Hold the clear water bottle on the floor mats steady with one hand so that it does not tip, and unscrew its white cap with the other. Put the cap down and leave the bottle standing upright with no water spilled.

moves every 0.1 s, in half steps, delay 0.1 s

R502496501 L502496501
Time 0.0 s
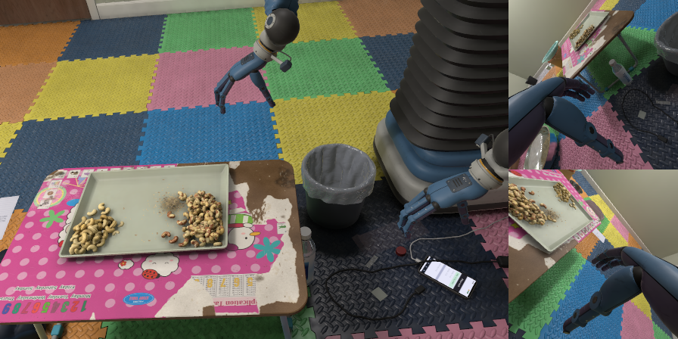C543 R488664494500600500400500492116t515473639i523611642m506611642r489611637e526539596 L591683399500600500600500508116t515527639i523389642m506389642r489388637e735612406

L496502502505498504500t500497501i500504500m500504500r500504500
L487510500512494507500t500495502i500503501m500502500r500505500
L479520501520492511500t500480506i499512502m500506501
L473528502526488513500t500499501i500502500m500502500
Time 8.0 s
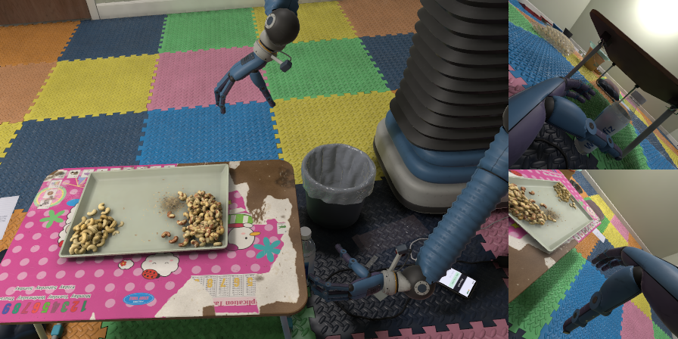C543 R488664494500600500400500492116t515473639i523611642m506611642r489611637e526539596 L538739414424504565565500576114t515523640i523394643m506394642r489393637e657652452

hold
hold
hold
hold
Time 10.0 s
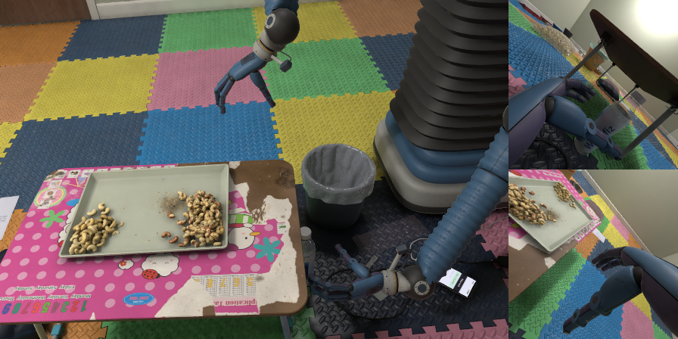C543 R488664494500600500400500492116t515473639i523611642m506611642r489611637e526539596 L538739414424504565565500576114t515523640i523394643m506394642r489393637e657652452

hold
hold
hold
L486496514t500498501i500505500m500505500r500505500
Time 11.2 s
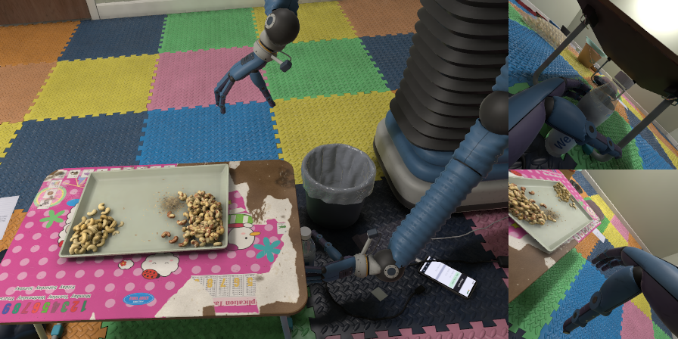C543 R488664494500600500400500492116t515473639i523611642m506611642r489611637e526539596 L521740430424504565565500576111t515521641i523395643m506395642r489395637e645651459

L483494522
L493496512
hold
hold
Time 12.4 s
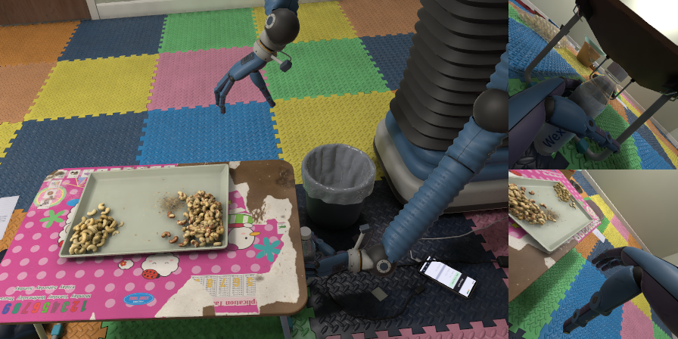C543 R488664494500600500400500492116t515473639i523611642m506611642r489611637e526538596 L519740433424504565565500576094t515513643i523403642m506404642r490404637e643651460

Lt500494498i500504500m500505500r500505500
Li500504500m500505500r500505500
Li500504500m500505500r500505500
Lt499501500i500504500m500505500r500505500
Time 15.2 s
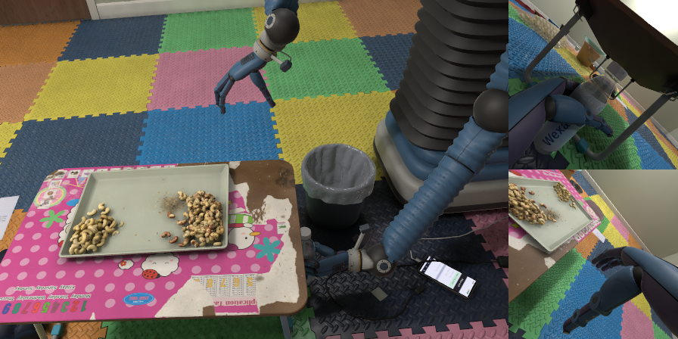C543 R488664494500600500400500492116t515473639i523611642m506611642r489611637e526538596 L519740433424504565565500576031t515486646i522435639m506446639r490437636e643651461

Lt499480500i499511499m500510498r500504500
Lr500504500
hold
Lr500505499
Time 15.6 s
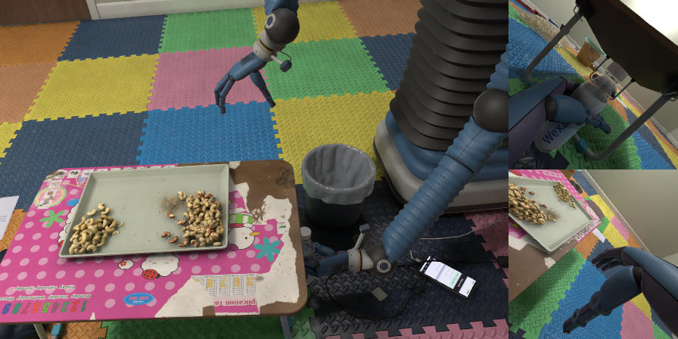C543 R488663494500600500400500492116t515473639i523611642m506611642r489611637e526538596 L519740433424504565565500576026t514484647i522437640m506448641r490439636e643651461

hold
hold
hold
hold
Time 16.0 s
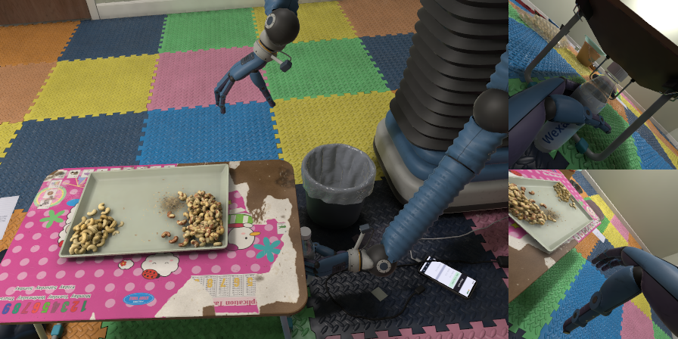C543 R488663494500600500400500492116t515473639i523611642m506611642r489611637e526538596 L519740433424504565565500576026t514484647i522438640m506448641r490440636e643651461

hold
Li499508498m500507497
hold
hold
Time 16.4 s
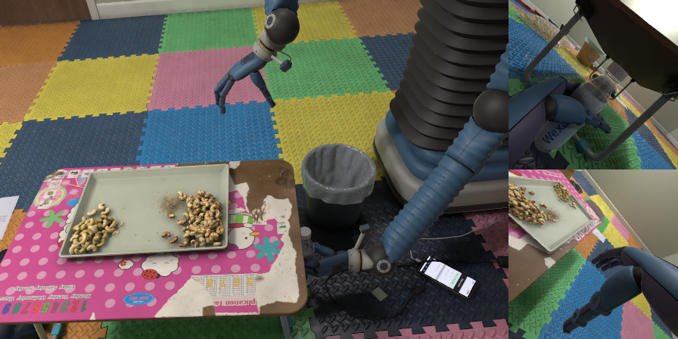C543 R488663494500600500400500492116t515473639i523611642m506611642r489611637e526538596 L518740433424504565565500576026t514484647i522438639m506448641r490440636e643651461

Lt500484499i500507499m499506498
hold
hold
hold
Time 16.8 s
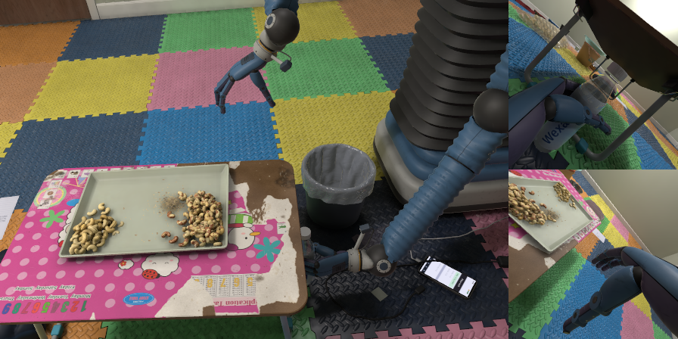C543 R488663494500600500400500492116t515473639i523611642m506611642r489611637e526538596 L518740433424504565565500576028t514486646i522437640m505447641r489440636e643651461

hold
hold
hold
L500494503
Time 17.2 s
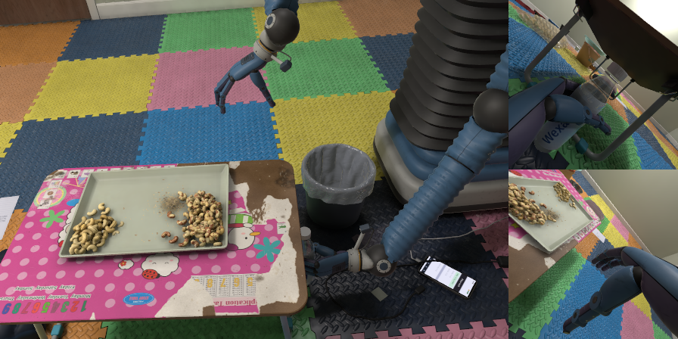C543 R488664494500600500400500492116t515473639i523611642m506611642r489611637e526538596 L518740433424503565565500576029t514486646i522437640m505447641r489440636e643651461

Lt501482500m500506498r500503500
hold
hold
hold
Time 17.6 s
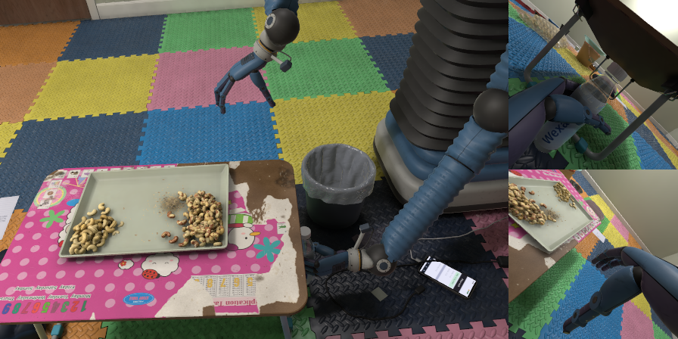C543 R488664494500600500400500492116t515473639i523611642m506611642r489611637e526538596 L518740433424503565565500576029t514486646i522437640m505447641r489439637e643651461

Rr500490501 Li500507499m500506498r500505499
Rr499454493
Ri501500500r500431467
Rr502439441
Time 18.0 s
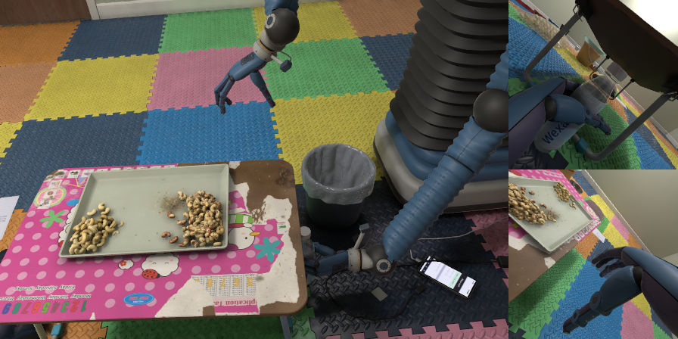C543 R488663494500600500400500492116t515473639i523611642m506611642r489560626e526538596 L518740433424503565565500576029t514486646i522436641m506447642r489440637e643651461

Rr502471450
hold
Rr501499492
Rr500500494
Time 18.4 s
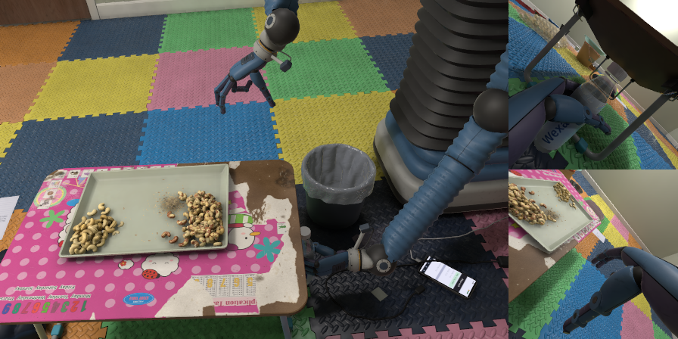C543 R488663494500600500400500492116t515473639i524611642m506611642r491531575e526538596 L518740433424503565565500576029t514486646i522436641m506447642r489440637e643651461

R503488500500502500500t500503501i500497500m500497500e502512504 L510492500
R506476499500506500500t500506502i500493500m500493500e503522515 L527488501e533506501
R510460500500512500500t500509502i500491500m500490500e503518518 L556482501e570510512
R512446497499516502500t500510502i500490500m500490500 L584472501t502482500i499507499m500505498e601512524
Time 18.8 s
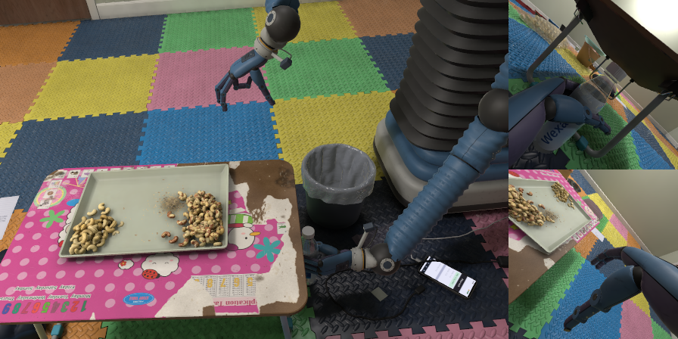C543 R489660493500600500400500497110t515478640i524603642m506604642r491531571e526541599 L524739433424504565565500576028t513485646i523436641m506448641r489441637e651652462

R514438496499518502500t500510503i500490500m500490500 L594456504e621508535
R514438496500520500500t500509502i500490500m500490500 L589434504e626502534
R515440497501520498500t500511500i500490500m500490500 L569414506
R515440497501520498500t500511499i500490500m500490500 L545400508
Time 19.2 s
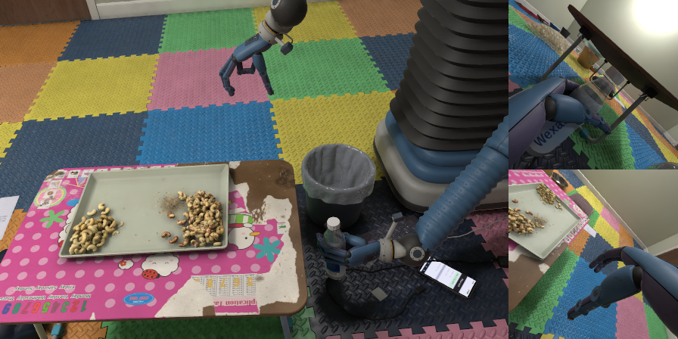C543 R492647493500600500401500511082t515493644i524590642m506590642r491531571e526535599 L542727434424504565565500576028t514485646i522435641m506448641r489442637e678653470

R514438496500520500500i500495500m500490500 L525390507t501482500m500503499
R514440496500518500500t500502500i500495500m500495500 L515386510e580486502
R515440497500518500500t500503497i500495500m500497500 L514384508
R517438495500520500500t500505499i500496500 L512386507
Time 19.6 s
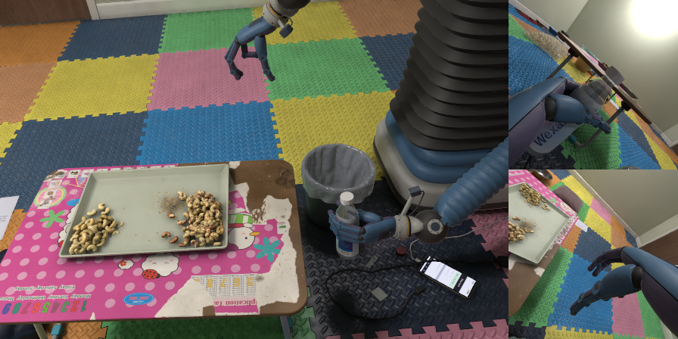C543 R495635491500600499403500525068t515498643i524582642m506581642r491531571e525530598 L546704436424504565565500576027t514483646i522435641m506448641r489442637e697650472

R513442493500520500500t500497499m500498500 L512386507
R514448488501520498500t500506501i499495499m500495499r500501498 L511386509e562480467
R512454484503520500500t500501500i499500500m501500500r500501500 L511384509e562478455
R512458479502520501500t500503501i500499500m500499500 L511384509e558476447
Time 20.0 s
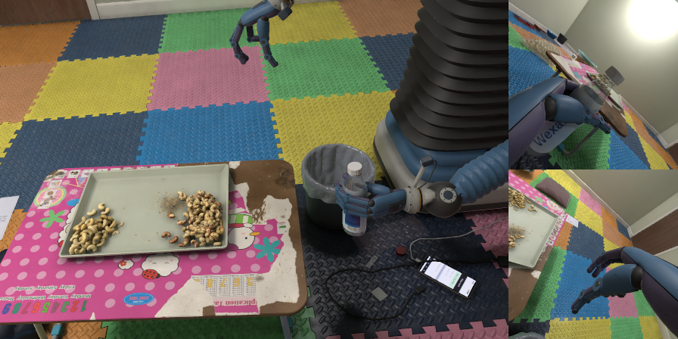C543 R497625489500600500408500539060t515502643i523577642m506578642r491532570e525525595 L548681438424504565565500576027t514483646i522435641m506448641r489442637e711645466

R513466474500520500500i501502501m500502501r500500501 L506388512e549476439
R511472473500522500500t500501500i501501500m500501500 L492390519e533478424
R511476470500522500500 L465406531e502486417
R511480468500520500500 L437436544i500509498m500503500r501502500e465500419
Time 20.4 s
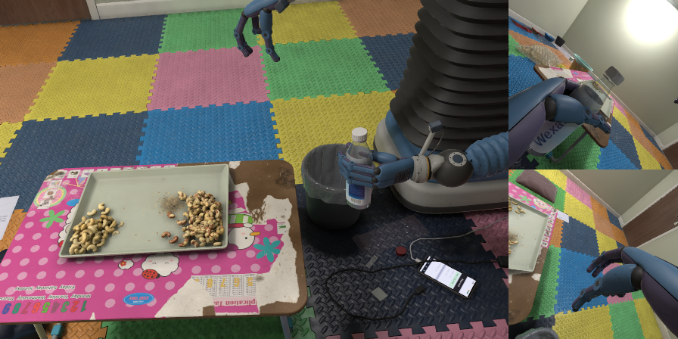C543 R500619483500600500415500553062t515502643i524579642m506580642r491532571e525525588 L546659442424504565565500576027t514483646i522435641m506448641r489442637e719640450

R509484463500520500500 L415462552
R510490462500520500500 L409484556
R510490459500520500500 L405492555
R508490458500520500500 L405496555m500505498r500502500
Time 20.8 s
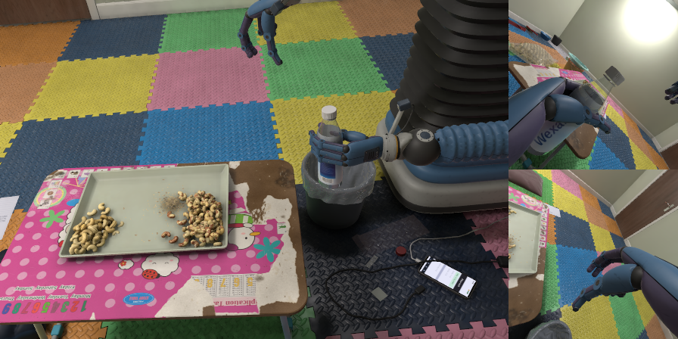C543 R501617475500600500424500565062t515503643i524579642m506580642r491532571e526527577 L527655453424503565565500576027t514483646i523435641m506447643r490441638e703644439

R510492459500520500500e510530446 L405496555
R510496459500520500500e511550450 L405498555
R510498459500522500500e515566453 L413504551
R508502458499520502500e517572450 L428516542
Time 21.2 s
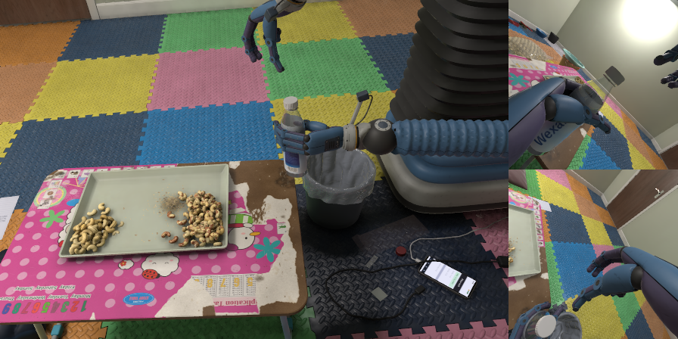C543 R503617466501600500435501576062t515503643i524579642m506580642r491532571e528536567 L507656464424503565565500576027t514483646i523435641m506447642r490441638e683647436

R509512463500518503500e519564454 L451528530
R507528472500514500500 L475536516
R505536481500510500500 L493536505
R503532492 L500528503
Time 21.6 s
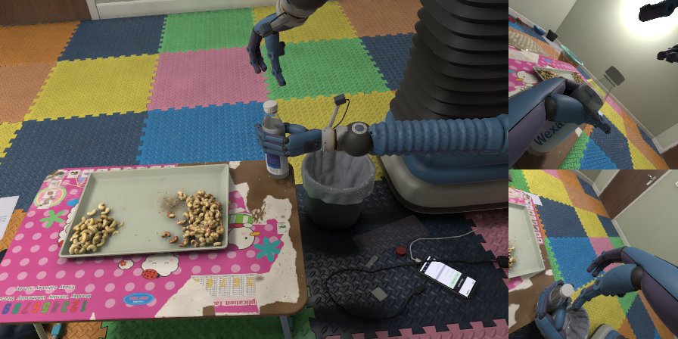C543 R504622459501600500443500582062t515503643i524579642m506580642r491532571e532546560 L500663468424503565565500576027t514483646i523435641m506447642r490441638e676652452

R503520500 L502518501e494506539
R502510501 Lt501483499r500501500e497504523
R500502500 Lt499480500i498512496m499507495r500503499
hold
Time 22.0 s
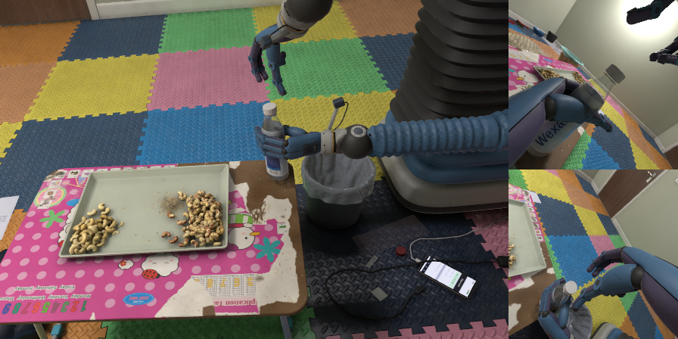C543 R505626459500600500443500582062t515503643i524579642m506580642r491532571e532547559 L500664467424505565565502576026t519482647i524435640m506448641r490441638e676652452

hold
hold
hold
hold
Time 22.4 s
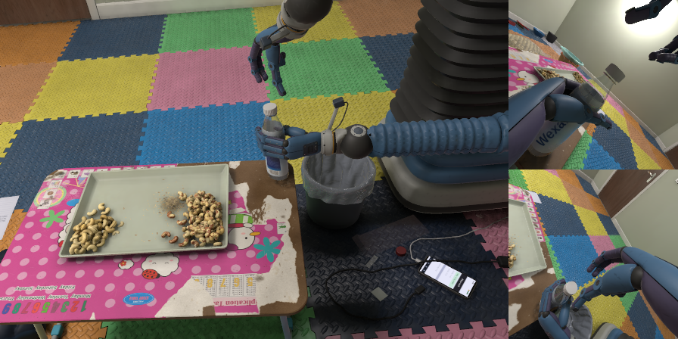C543 R504626459500600500443500582062t515503643i524579642m506580642r491532571e532548559 L500665468424506565565502576021t519479648i523437639m506449639r490442638e676652451

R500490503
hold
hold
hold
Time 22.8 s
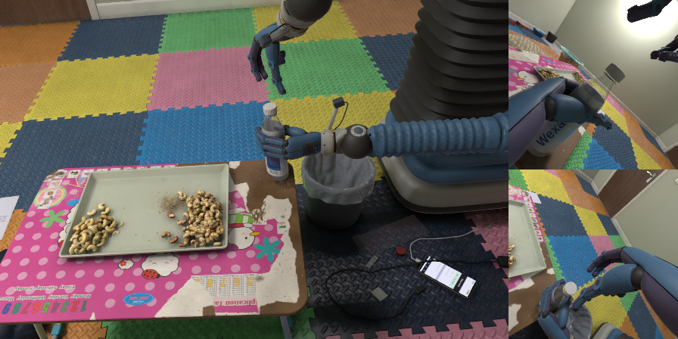C543 R504625459500600500443500582062t515503643i524579642m506580642r491532571e532547559 L500665468424506565565502576021t519479648i523437639m506449639r490442638e676652451

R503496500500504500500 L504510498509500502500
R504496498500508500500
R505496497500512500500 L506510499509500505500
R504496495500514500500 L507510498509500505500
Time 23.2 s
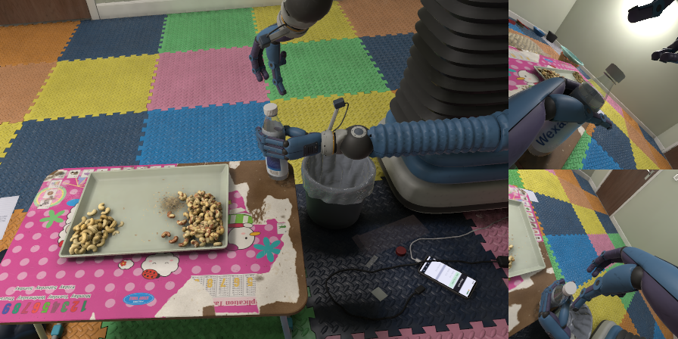C543 R505625459500600500448500585062t515503643i524579642m506580642r491532571e533548558 L500664467424504565565502576021t520479648i523437639m505449639r490442638e676652456

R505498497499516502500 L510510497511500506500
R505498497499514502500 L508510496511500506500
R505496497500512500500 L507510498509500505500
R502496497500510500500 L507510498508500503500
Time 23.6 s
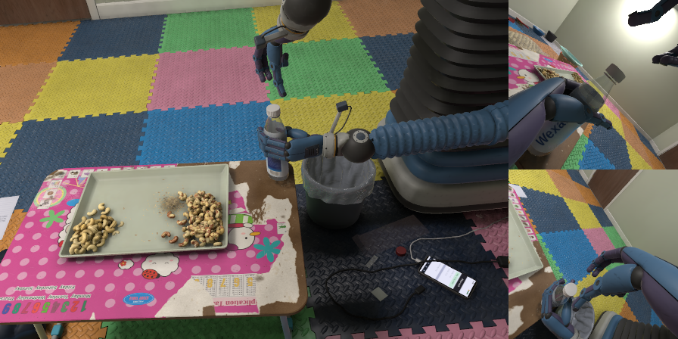C543 R506625458500600500457500590062t515503643i524579642m506580642r491532571e534550555 L501664466424499565565502576021t519479648i523437639m505449639r490442638e676653467

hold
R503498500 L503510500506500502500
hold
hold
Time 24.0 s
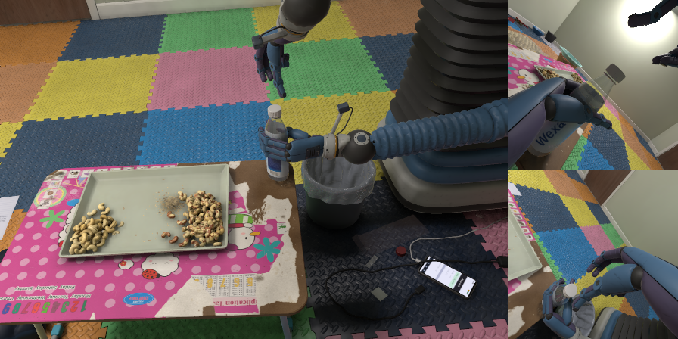C543 R506625457500600500459500591062t515503643i524579642m506580642r491532571e534550554 L501664466424498565565502576021t519479648i523437639m505449639r490442638e675653470

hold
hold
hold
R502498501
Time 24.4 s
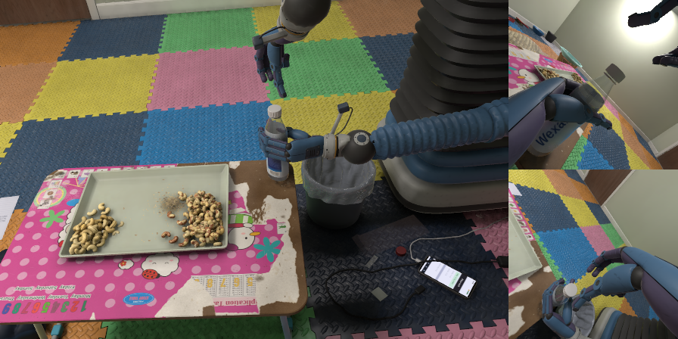C543 R506625457500600500459500591062t515503643i524579642m506580642r491532571e534550554 L501664466424498565565502576021t519479648i523437639m505449639r490442638e675653470

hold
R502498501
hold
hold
